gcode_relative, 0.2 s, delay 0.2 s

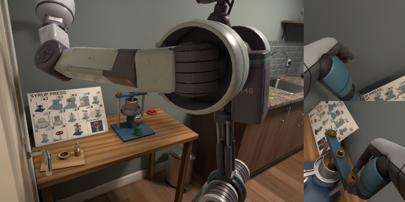R 587 -340 289, 1 0 -100, 91 40 1, 13, tips 23 34 153, 23 81 155, 9 56 79. L 861 47 618, 0 0 -100, -94 33 1, 119, tips 21 14 152, 30 -130 154, 6 -130 154. Base. Camera -184 685 705, 52 -77 -37, -80 -59 8

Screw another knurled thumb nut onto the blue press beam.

T1 G91 G1 X-0.1 Y0.0 Z-1.2 A0.1 B0.0 C-6.9 S0.0
